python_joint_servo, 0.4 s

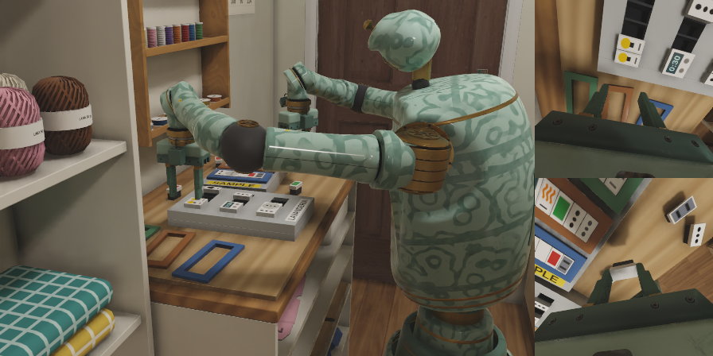R joints 97 53 -67 119 147 -137 -29, 456 -235 112, -1 0 -100, -55 -84 0, 43. L joints 110 25 -87 71 134 -120 -2, 619 159 107, 0 1 -100, -100 0 0, 53. Torso joints 211. Base. Camera 74 1246 532, 29 -91 -31, -95 -30 0
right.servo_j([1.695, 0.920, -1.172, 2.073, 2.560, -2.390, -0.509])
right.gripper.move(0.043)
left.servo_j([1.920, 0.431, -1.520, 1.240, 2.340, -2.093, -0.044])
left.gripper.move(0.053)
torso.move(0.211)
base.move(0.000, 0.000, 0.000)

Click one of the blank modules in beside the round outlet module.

right.servo_j([1.735, 0.703, -1.220, 2.046, 2.550, -2.364, -0.925])
right.gripper.move(0.033)
left.servo_j([1.917, 0.432, -1.519, 1.240, 2.337, -2.091, -0.046])
torso.move(0.212)
